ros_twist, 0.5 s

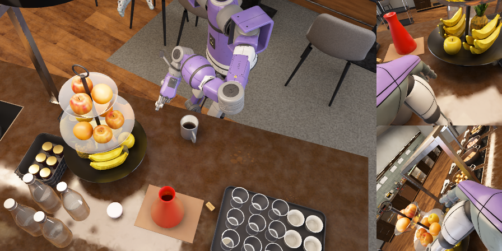R 405 -6 1420, 43 87 -26, 86 -48 -18, 96, tips 15 -12 123, 21 106 124, 4 106 125, -13 107 122. L 397 152 1064, 24 -30 -92, -59 -80 11, 72, tips 15 12 123, 15 -106 124, 6 -44 75, -10 -40 67. Camera 754 954 2225, -29 -45 -85, -88 48 4

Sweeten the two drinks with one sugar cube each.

right_twist: {linear: {x: 0.000, y: 0.000, z: 0.000}, angular: {x: 0.00, y: 0.00, z: 0.00}}
right_gripper: {position: 0.096}
right_thumb: {thumb_x: 0.000, thumb_y: 0.000, thumb_z: 0.000}
right_index: {index_x: 0.000, index_y: 0.000, index_z: 0.000}
right_middle: {middle_x: 0.000, middle_y: 0.000, middle_z: 0.000}
right_ring: {ring_x: 0.000, ring_y: 0.000, ring_z: 0.000}
left_twist: {linear: {x: -0.078, y: -0.076, z: -0.129}, angular: {x: 0.25, y: 0.14, z: -0.41}}
left_gripper: {position: 0.072}
left_thumb: {thumb_x: 0.000, thumb_y: 0.000, thumb_z: 0.000}
left_index: {index_x: 0.000, index_y: 0.000, index_z: 0.000}
left_middle: {middle_x: 0.000, middle_y: 0.000, middle_z: 0.000}
left_ring: {ring_x: 0.000, ring_y: 0.000, ring_z: 0.000}
